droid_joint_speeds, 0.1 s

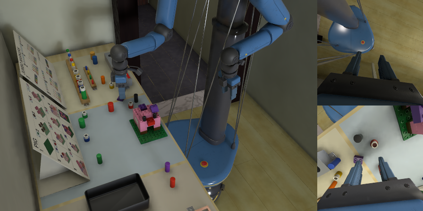R joints -14 4 99 0 -103 47, 448 -120 77, 1 1 -100, 54 84 1, 45. L joints -1 -56 141 0 -97 -4, 73 217 108, -19 1 -98, 9 100 -1, 46. Torso joints 720. Base. Camera 1037 928 1056, -46 -59 -67, -79 61 0

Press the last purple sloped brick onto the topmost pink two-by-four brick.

[0.20, -0.09, -0.04, 0.02, 0.09, 0.51, 0.52, 0.00, 0.00, 0.00, 0.00, 0.00, 0.00, 0.51, 0.000, 0.000, 0.000, 0.00]
